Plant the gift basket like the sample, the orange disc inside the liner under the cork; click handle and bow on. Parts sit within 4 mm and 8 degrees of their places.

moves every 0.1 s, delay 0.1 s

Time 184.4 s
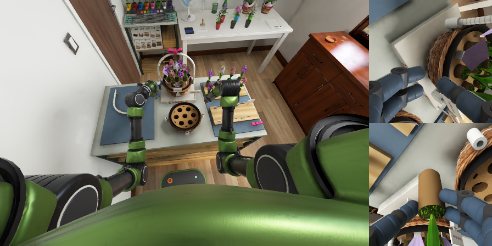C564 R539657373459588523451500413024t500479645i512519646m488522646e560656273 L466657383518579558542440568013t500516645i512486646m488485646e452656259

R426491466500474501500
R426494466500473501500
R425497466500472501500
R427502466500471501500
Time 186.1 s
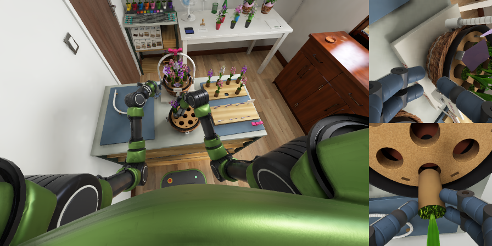C564 R495666351453588493513499401024t500479645i512518646m488522646e555657268 L466657383518579558542440568013t500516645i512486646m488485646e452656259

R501518499
R500520499
R500520499
R500517499
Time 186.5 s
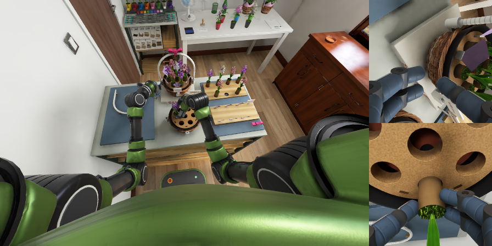C564 R495673351453588492513498401024t500479645i512518646m488522646e556658265 L466657383518579558542440568013t500516645i512486646m488485646e452656259

R501511499
hold
hold
R500500499
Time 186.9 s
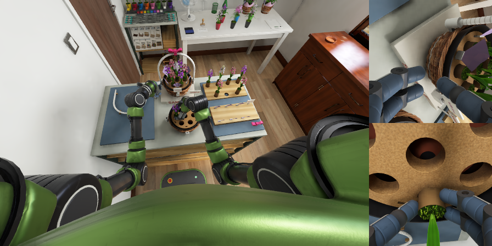C564 R495676351453588492513499401024t500479645i512518646m488522646e557658264 L466657383518579558542440568013t500516645i512486646m488485646e452656259

Rt500508498i500495499m500490497
hold
Rt500504499i500497499m500495498
Rt500501500i500500499m500501500
Rt500499500i500502500m500502500
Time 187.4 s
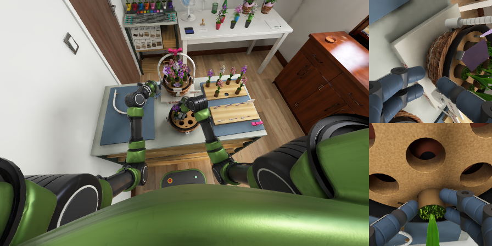C564 R495676351453588492513499401024t500479645i512519647m488522646e557658264 L466657383518579558542440568013t500516645i512486646m488485646e452656259

Rt500497500i500503500m500503500
Rt500496500i500504500m500504500
Rt500492500i500509500m500507500
Rt500492500i500510500
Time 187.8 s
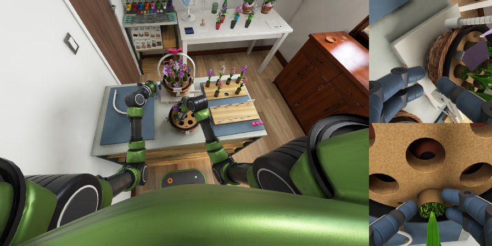C564 R495676351453588492513499401033t500474646i512523647m488527647e557658264 L466657383518579558542440568013t500516645i512486646m488485646e452656259

hold
Ri500504500
hold
R504496499
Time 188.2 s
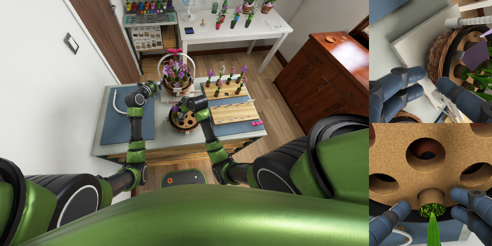C564 R495676351453588492513499401045t500468646i512531647m488531647e557658264 L466657383518579558542440568013t500516645i512486646m488485646e452656259

R510489500
R518482502
R524477504500501500500
R532477508499504499500
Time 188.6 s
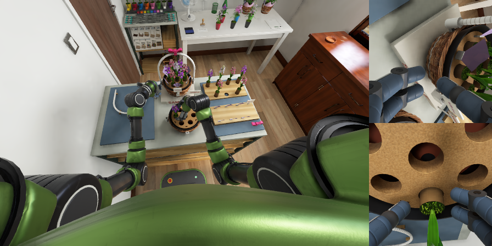C564 R499672351453588493513499401045t500468646i512531647m488531647e557658265 L466657383518579558542440568013t500516645i512486646m488485646e452656259

R541480514499508499500
R551486521498512499500
R560492528499515499500
R566497532498516499500
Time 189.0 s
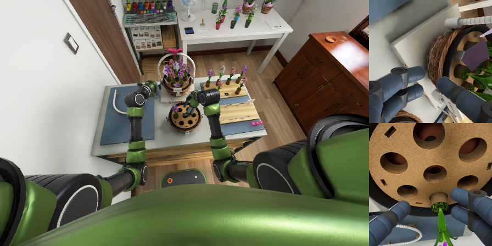C564 R513666357453588496503497400045t500468646i512531647m488531647e559657269 L466657383518579558542440568013t500516645i512486646m488485646e452656259

R569500534499516499500
R570502535499516498500
R570504535499516498500
R570505534499517498500
